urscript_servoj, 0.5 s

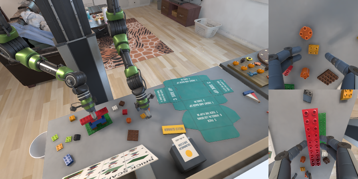R joints -36 -25 101 -32 -48 -127, 309 -109 121, -1 0 -100, -100 3 1, 31, tips 0 -23 144, 12 24 146, -12 24 146. L joints -14 -9 72 -20 -26 -152, 415 156 34, 0 1 -100, 100 -1 0, 60, tips 0 39 138, 12 -38 139, -12 -38 139. Torso joints 837. Base. Camera 783 -97 735, -60 33 -73, 54 84 -6
servoj([-0.6225, -0.4399, 1.7680, -0.5514, -0.8353, -2.2156]) # right
rq_move(193) # right
set_thumb([0.000, -0.023, 0.144]) # right
set_index([0.012, 0.024, 0.146]) # right
set_middle([-0.012, 0.024, 0.146]) # right
servoj([-0.2420, -0.1497, 1.2617, -0.3540, -0.4506, -2.6469]) # left
rq_move(134) # left
set_thumb([0.000, 0.039, 0.138]) # left
set_index([0.012, -0.038, 0.139]) # left
set_middle([-0.012, -0.038, 0.139]) # left
set_torso([0.837])
set_base([0.000, 0.000, 0.0000])

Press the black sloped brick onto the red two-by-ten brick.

servoj([-0.5196, -0.4641, 1.8966, -0.4952, -0.9728, -2.0748]) # right
rq_move(127) # right
set_thumb([0.000, -0.041, 0.145]) # right
set_index([0.012, 0.040, 0.146]) # right
set_middle([-0.012, 0.040, 0.146]) # right
servoj([-0.2420, -0.1491, 1.2604, -0.3542, -0.4499, -2.6466]) # left
set_base([0.000, 0.000, 0.0001])
